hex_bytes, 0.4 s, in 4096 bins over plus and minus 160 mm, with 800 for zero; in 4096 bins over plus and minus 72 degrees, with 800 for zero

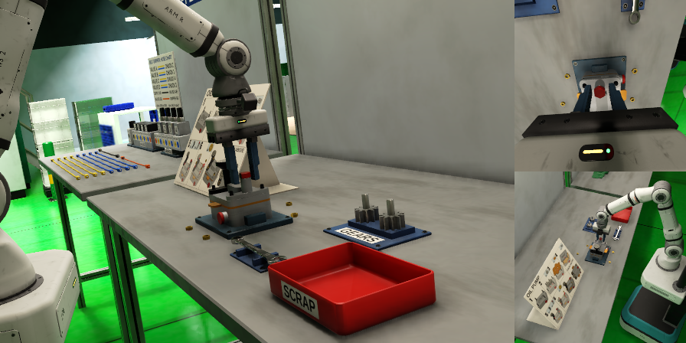R -51 197 1127, 0 100 0, -90 0 -43, 32. Camera 301, -2 17 99, 99 13 0

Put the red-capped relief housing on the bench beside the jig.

800800800800800800FFF
